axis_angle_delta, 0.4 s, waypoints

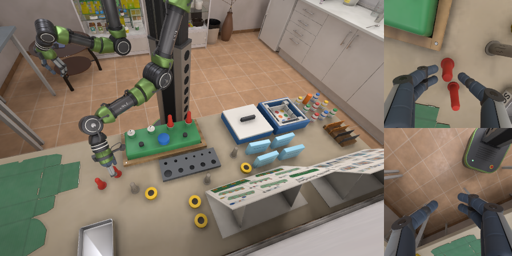R 396 -391 212, 0 0 -100, -37 93 0, 37, tips 0 -28 146, 12 27 147, -12 26 147. L 626 194 67, 0 0 -100, 54 84 0, 37, tips 0 28 146, 12 -27 147, -12 -26 147. Base. Camera 778 655 814, -56 -29 -78, -50 86 4

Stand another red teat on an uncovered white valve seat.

right position: 0.0 -0.1 0.0; rotation: -0.62 0.00 0.78 0.5; gripper: 3.8; thumb: 0.0 -0.1 0.0; index: 0.0 0.0 0.0; middle: 0.0 0.0 0.0
left position: 0.0 0.0 -3.5; rotation: -0.01 -0.01 1.00 0.4; gripper: 3.1; thumb: 0.0 -0.5 0.0; index: 0.0 0.5 0.0; middle: 0.0 0.4 0.0
base: 0.0 0.0 0.0
